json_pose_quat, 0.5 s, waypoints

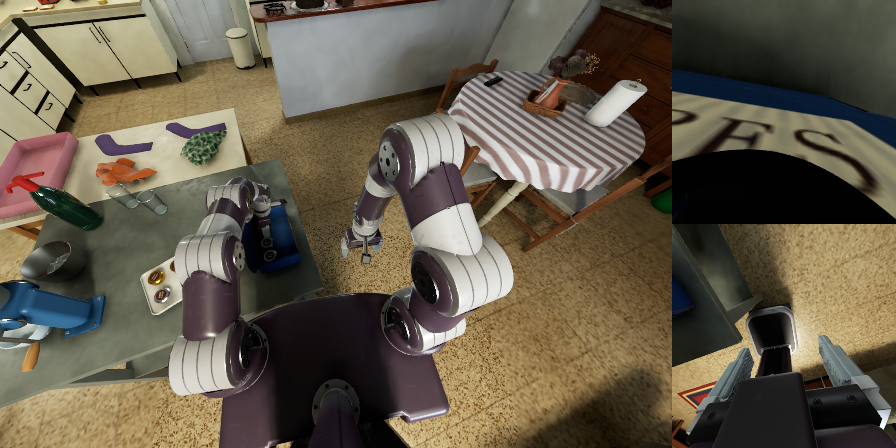R 318 -147 169, 0 0 -100, 0 -100 0, 94. L 555 206 24, -3 17 -99, 98 18 0, 60. Base. Camera 11 -12 856, 52 -9 -85, -17 -99 0
{"right": {"position": [0.318, -0.147, 0.169], "rotation": [0.000, 1.000, 0.000, -0.001], "gripper": 0.094}, "left": {"position": [0.555, 0.206, 0.024], "rotation": [0.064, -0.639, -0.764, -0.056], "gripper": 0.060}, "base": [0.000, 0.000, 0.000]}

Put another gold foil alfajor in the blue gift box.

{"left": {"position": [0.557, 0.196, 0.075], "rotation": [0.063, -0.637, -0.766, -0.057]}}
